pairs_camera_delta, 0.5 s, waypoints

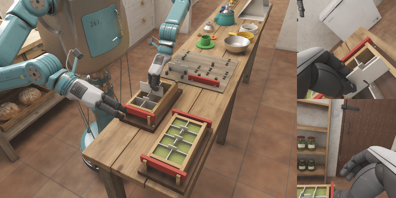R -84 30 635, 65 46 60, 52 30 -80, 30, tips 15 24 124, 24 70 125, 6 69 125. L 32 -50 950, 5 79 61, 44 -56 70, 0, tips 16 -40 125, 25 -53 126, 7 -55 125. Base. Camera 1479, -6 -77 -63

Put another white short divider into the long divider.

R: position x=+0 y=+0 z=+0 grip=-1 thumb thumb_x=+0 thumb_y=+1 thumb_z=+0 index index_x=+0 index_y=+0 index_z=+0 middle middle_x=+0 middle_y=+0 middle_z=+0 | L: position x=+1 y=+2 z=+2 thumb thumb_x=+1 thumb_y=-7 thumb_z=-3 index index_x=-2 index_y=+4 index_z=-1 middle middle_x=-1 middle_y=+4 middle_z=-2 | base forward=+0 left=+0 turn_left=+0.0
